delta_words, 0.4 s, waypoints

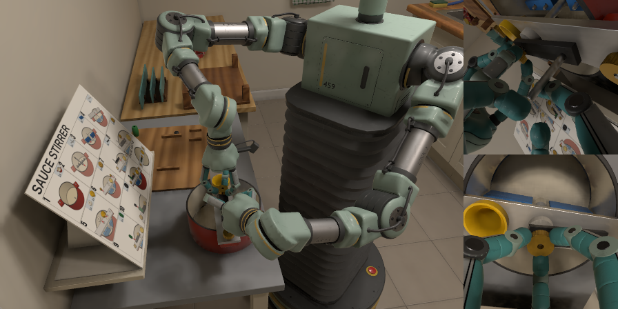R -46 636 663, 0 100 0, -23 0 -97, 22, tips 0 -19 146, 16 9 146, -17 10 146. L -43 622 588, -43 47 77, -1 85 -52, 10, tips 0 0 147, 16 -10 108, -16 -10 108. Base. Camera 788, -2 62 79, 100 3 0

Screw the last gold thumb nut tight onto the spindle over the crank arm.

R right 1 cw 55 close 15t500512495i484491492m515491492 L right 0 tipaway 0 open 1i500500500m500500500 B500500500
